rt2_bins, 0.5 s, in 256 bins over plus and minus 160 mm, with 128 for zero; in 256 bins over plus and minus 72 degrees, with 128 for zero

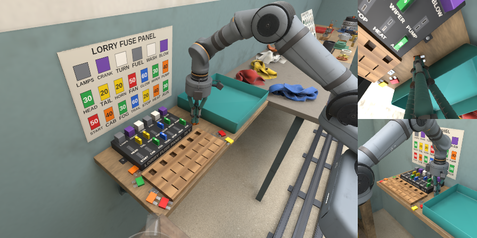R 638 -52 20, -1 0 -100, 100 8 -1, 2. Base. Camera 265 519 542, 50 -62 -61, -76 -65 3

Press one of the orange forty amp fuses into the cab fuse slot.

0 123 130 142 128 128 107 167 128 128 128
